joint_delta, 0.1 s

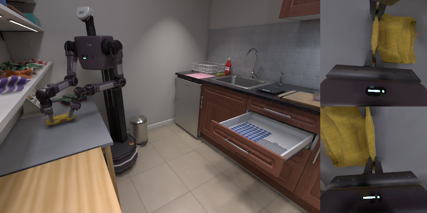R joints 20 -5 -17 72 -9 -95 -118, 524 -88 830, -4 -5 -100, 58 81 -7, 7. L joints -13 -4 -24 102 -6 -63 -8, 428 -19 833, 37 -34 -86, -58 -81 7, 7. Torso joints 820. Base. Camera 1208 1013 1356, -87 -31 -39, -33 94 -2

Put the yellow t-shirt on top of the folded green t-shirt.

R487497517542494476496498 L508524463527534478504498 B500500500
